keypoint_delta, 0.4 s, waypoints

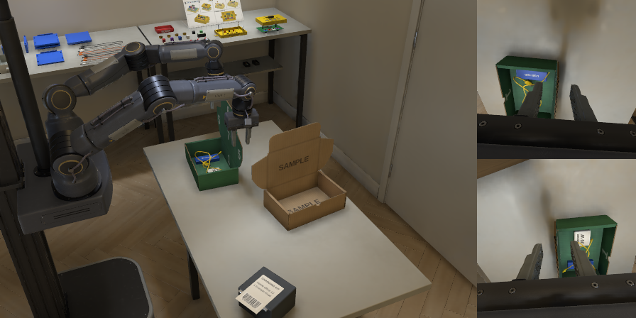R -8 876 1449, -5 99 13, -96 -1 -29, 40. L -99 877 1742, 3 99 -13, 96 1 29, 40. Base. Camera 1085, -1 55 84, 100 2 0

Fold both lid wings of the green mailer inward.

R499523503462499488538500511 L501522497461499488537500511 B500500500
